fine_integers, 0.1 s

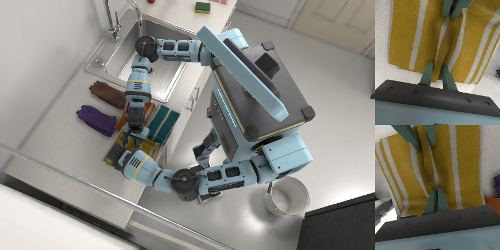R 448 -115 927, 15 19 -97, 77 -64 0, 6. L 521 -23 925, -5 -7 -100, -77 64 -1, 23. Base. Camera 465 394 2173, -21 -38 -90, -94 34 7
44790,-11467,92693,-27324,-12827,-3358,567,52071,-2341,92520,13017,-27768,649,2325,0,0,0

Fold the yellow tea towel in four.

44756,-11541,92434,-27341,-12831,-3293,703,52022,-2263,92124,13018,-27763,510,1625,1,-2,2
